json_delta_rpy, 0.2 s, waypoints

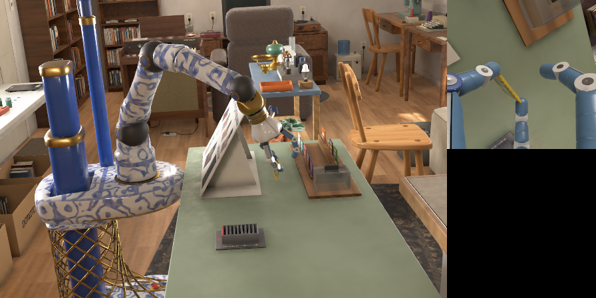R 513 -360 139, 44 8 -89, 45 -88 14, 55, tips 0 -37 147, 29 17 147, -31 18 147. Base. Camera 212 -1922 721, 8 94 -32, 99 -10 -6

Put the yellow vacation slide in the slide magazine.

{"arm": {"position": {"x": -67.9, "y": -74.6, "z": 0.2}, "rotation": {"roll": -5.9, "pitch": -5.3, "yaw": -1.3}, "grip": 0.36, "thumb": {"thumb_x": 0.0, "thumb_y": 1.9, "thumb_z": -0.5}, "index": {"index_x": -0.6, "index_y": -0.8, "index_z": -0.8}, "middle": {"middle_x": 1.8, "middle_y": -3.0, "middle_z": -0.9}}, "base": {"forward": -0.2, "left": 0.1, "turn_left": 0.0}}
